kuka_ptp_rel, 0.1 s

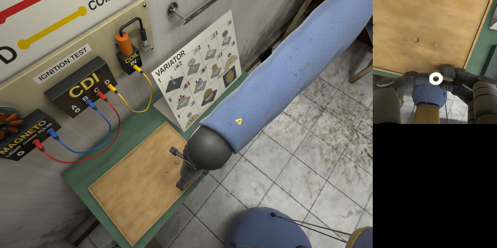R joints 107 17 -113 109 -68 9 -95, 680 27 40, 1 0 -100, 10 -100 0, 20, tips 0 -22 158, 15 21 160, -15 20 161. Torso joints 579. Base. Camera 643 141 750, 22 -32 -92, -77 -64 4

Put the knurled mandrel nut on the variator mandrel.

PTP_REL {A1 1.88, A2 1.92, A3 -0.03, A4 1.10, A5 -0.38, A6 1.47, A7 -6.42}
GRIP(5.3)
